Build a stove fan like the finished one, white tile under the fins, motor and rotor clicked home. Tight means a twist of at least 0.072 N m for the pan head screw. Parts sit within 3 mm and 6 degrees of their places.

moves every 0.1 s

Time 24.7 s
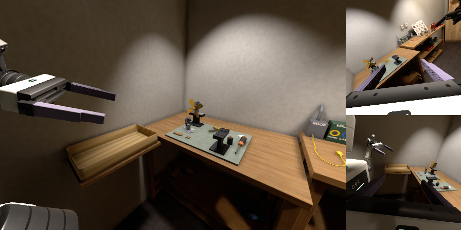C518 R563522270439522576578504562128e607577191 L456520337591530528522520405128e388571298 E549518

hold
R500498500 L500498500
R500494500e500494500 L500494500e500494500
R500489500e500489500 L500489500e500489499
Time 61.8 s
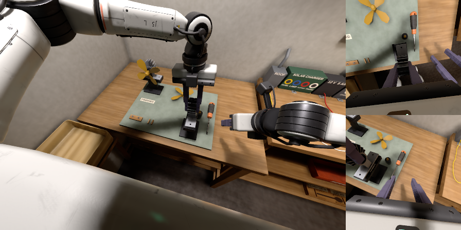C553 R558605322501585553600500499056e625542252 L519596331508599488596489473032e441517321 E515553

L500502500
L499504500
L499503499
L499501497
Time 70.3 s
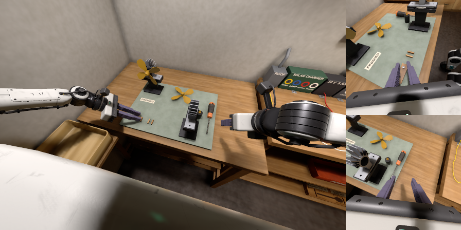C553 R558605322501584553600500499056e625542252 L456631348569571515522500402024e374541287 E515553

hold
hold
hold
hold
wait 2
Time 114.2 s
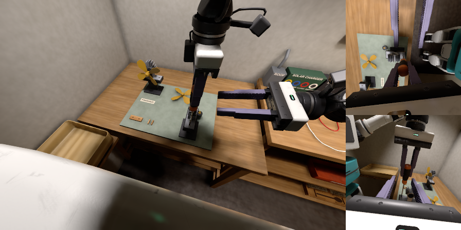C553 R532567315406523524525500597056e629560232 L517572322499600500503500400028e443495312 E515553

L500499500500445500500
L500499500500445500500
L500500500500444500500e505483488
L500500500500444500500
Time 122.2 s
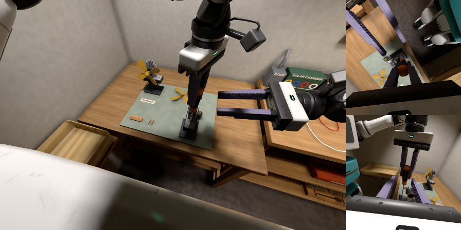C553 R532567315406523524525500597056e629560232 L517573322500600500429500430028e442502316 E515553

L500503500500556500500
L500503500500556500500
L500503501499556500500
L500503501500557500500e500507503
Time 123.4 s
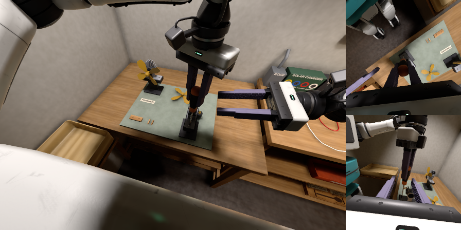C553 R532567315406523524525500597056e629560232 L517573322500600501425500566028e442509319 E515553

L500495500500466500500
L500497500500452500500
L500499500500446500500e500488495
L499500500500445500500
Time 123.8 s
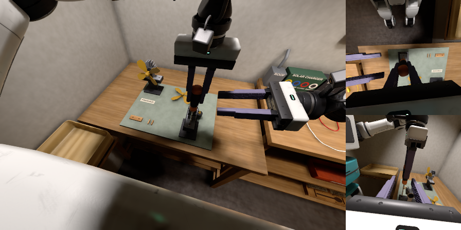C553 R532567315406523524525500597056e629560232 L517572322499600501400499508028e442505317 E515553

L500499500500445500500
L500499500500444500500e500487494
L500500500500444500500
L500500499500445500500
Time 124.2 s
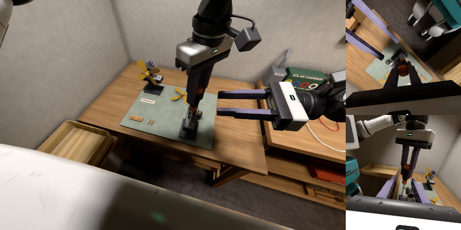C553 R532567315406523524525500597056e629560232 L517572322499600500428500431028e443500315 E515553

L500500499500445499500e501486492
L500499500500444499500
L500499500500444500500
L500500500500445500500
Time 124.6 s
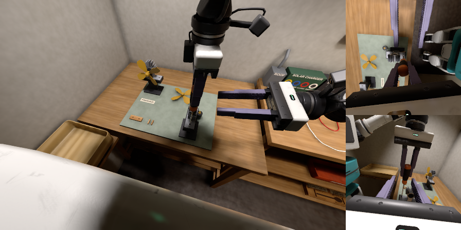C553 R532567315406523524525500597056e629560232 L517572322500600500503500400028e443494312 E515553

L501500500500445500500e504485490
L500500500500444500500
L500499500500444500500
L500499500500445500500e506485487
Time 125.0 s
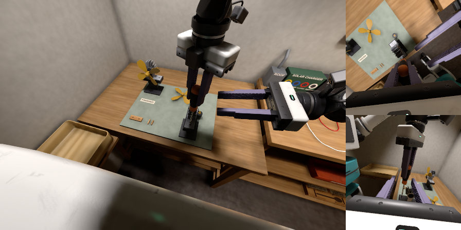C553 R532567315406523524525500597056e629560232 L517572322500600500576500435028e445488307 E515553

L501499500500445500500
L501500500500445500500
L500500500500445500500e509484485
L500500500500444500500
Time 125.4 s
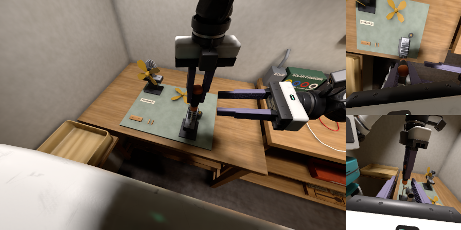C553 R532567315406523524525500597056e629560232 L517572322500600500599500513028e448481301 E515553

L500499501500444500500
L500500500499450500500e506494491
L500503500500476500500
L500507500500507500500
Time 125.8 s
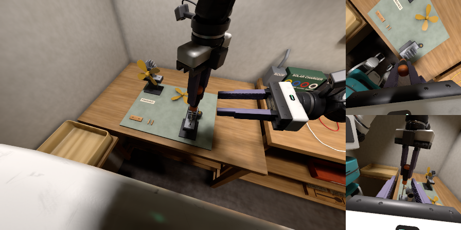C553 R532567315406523524525500597056e629560232 L517572322501600500571500570028e451478297 E515553

L500505500500533500500
L500502500500548500500
L500502500500554499500
L500502500499556499500
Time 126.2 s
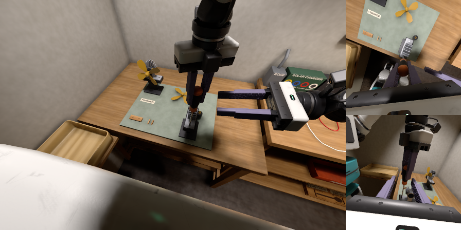C553 R532567315406523524525500597056e629560232 L517573322500600500599500515028e448483303 E515553

L500502500499557499500
L500502500500557499500
L500502499500556499500
L500502500499556500500e495515511
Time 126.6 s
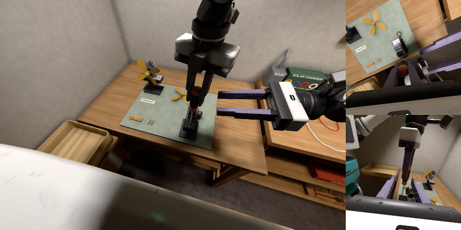C553 R532567315406523524525500597056e629560232 L517573322500600500577501437028e445490309 E515553

L500502500499556500500
L499502500499556500500
L499502500499557499500
L499502500499557500500e496514508
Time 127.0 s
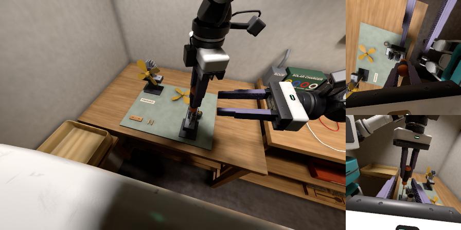C553 R532567315406523524525500597056e629560232 L517573322499600500515500401028e443497313 E515553

L499502500500556500500
L499502500500556500500
L499502500500557500500e498513507
L500502500499557500500
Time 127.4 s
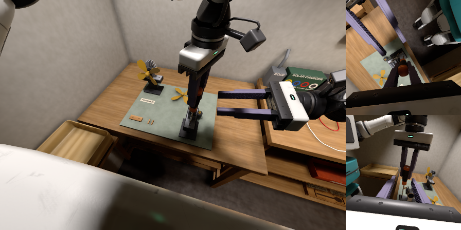C553 R532567315406523524525500597056e629560232 L517573322500600501429500430028e442502316 E515553

L500502500500556500500
L500503500500556500500e500512505
L500502501500557500500
L500502501500557500500e500509504
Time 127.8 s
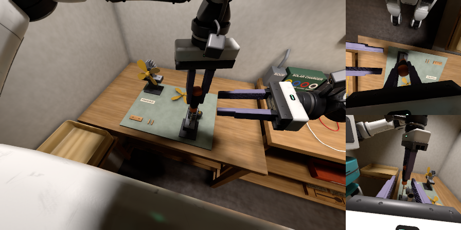C553 R532567315406523524525500597056e629560232 L517573322500600501400500506028e442507318 E515553

L500502500500556500500e499505502
L500503500500552500500
L500502500500533500500
L500502500500513500500
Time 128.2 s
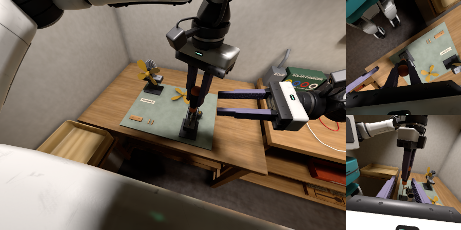C553 R532567315406523524525500597056e629560232 L517573322500600501426500568028e442509319 E515553

hold
hold
L500499500500492500500
L500496501500482500500
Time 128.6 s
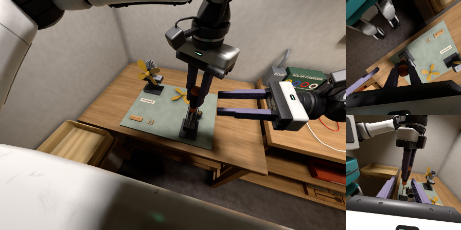C553 R532567315406523524525500597056e629560232 L517573322500600501425500566028e442509319 E515553

L500495500500468500500e499489496
L499497500500456500500
L499499500500451500500
L500500500500450500500
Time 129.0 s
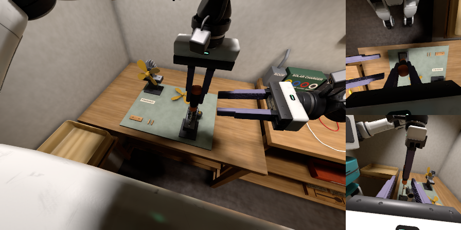C553 R532567315406523524525500597056e629560232 L517572322500600501402499522028e442505318 E515553

L500500500500450500500e501489495
L500499499500450500500
L500499500500450499500
L500500500500450500500e500488494
